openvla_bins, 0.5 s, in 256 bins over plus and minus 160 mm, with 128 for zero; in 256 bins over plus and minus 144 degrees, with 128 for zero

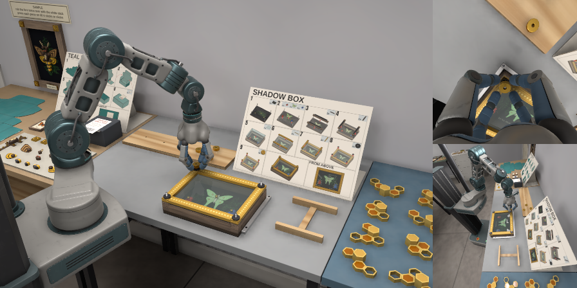R -68 61 1472, 4 87 48, 80 26 -54, 33, tips 0 -26 157, 26 0 157, 0 26 157, -26 0 157. Base. Camera 846, -4 -87 -48

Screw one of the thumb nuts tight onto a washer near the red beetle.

128 128 128 125 79 101 53 128 128 128 129 128 128 128 128 128 128 128 128 128 128 128
